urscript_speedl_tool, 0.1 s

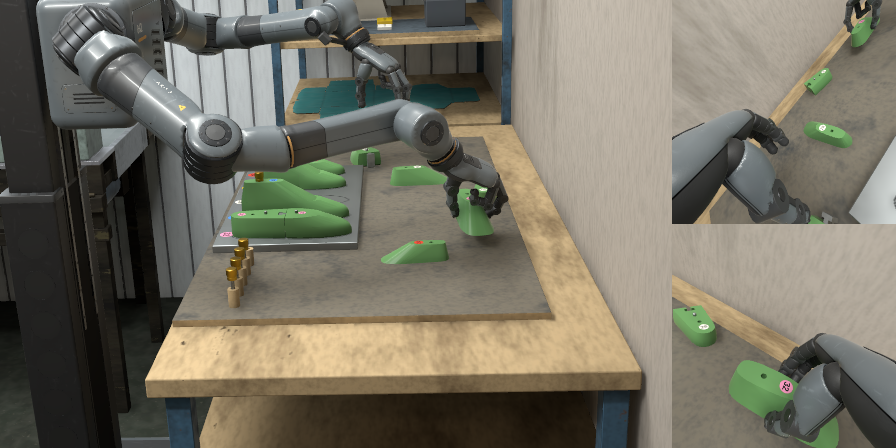R 224 567 1711, -3 94 33, 99 -1 11, 41, tips 16 17 124, 26 72 124, 6 75 125, -13 41 59. L 81 464 2186, 0 100 -1, -92 0 40, 74, tips 17 -1 123, 28 -92 125, 6 -92 125, -13 -40 66. Base. Camera 634, -1 32 95, 100 4 0

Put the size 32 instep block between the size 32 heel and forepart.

speedl(in_tool([0.118, -0.264, -0.115, 0.33, -0.01, -0.99]), a=5) # right
rq_move(187) # right
set_thumb([0.000, 0.000, 0.000]) # right
set_index([0.000, 0.000, 0.000]) # right
set_middle([0.000, 0.000, 0.000]) # right
set_ring([0.000, 0.000, 0.000]) # right
speedl(in_tool([0.000, 0.000, 0.000, 0.00, 0.00, 0.00]), a=5) # left
rq_move(57) # left
set_thumb([0.000, 0.000, 0.000]) # left
set_index([0.000, 0.000, 0.000]) # left
set_middle([0.000, 0.000, 0.000]) # left
set_ring([0.000, 0.000, 0.000]) # left
set_base([0.000, 0.000, 0.00])
